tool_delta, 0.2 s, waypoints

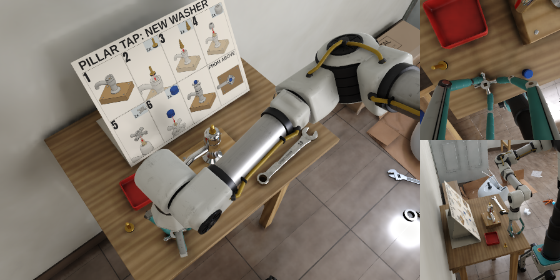R -72 779 234, 0 100 0, 96 0 -28, 39, tips 0 -26 199, 21 13 199, -23 14 199. Base. Camera 1633, 0 85 53, 100 0 0

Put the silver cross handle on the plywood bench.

R499500501500500500486t500508498i490494498m510492497 B500500500
